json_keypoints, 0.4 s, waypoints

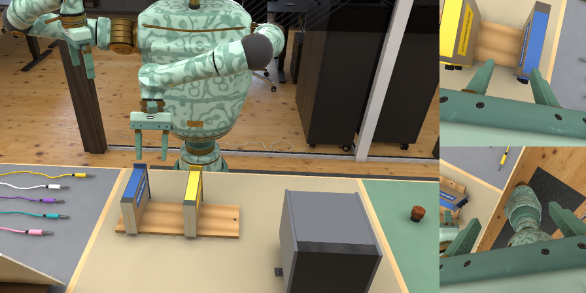R 298 -306 354, 0 -1 -100, -76 -64 0, 110. L 467 -90 169, 50 0 -86, -2 -100 -1, 58. Base. Camera 1268 129 757, -82 -3 -56, -4 100 1
{"right": {"points": [297.1, -305.0, 474.3, 347.3, -264.0, 354.1, 247.9, -347.8, 354.4]}, "left": {"points": [406.0, -89.8, 272.6, 466.0, -129.4, 168.8, 467.2, -51.0, 169.2]}, "base": [0.0, 0.0, 0.000]}

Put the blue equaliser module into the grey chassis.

{"right": {"points": [297.8, -304.5, 473.8, 348.0, -263.5, 353.7, 248.6, -347.3, 353.9]}, "left": {"points": [394.9, -125.6, 272.2, 455.5, -165.9, 169.0, 456.8, -87.5, 168.9]}, "base": [0.0, 0.0, -0.001]}
